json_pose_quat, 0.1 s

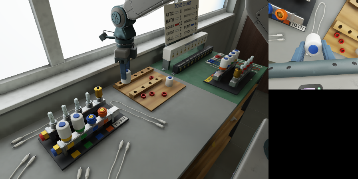R 648 90 215, 0 0 -100, 51 -86 0, 40. Base. Camera 189 502 571, 57 -58 -58, -71 -70 0
{"arm": {"position": [0.648, 0.090, 0.215], "rotation": [0.000, -0.965, -0.263, -0.003], "gripper": 0.040}, "base": [0.000, 0.000, 0.000]}

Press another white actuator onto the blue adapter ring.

{"arm": {"position": [0.648, 0.153, 0.222], "rotation": [0.000, -0.945, -0.327, -0.003], "gripper": 0.000}}
